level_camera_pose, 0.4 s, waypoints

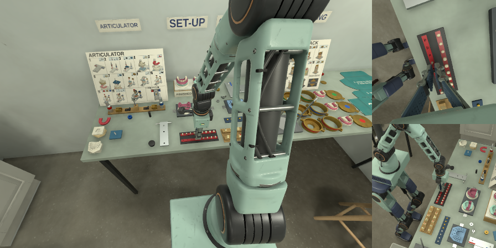R 61 631 421, 0 100 1, -9 -1 100, 7. Base. Camera 674, 0 79 61, 100 0 0
R515658355500600501491499600007 B500500500

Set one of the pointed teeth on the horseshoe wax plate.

R508647371500600501517499599008
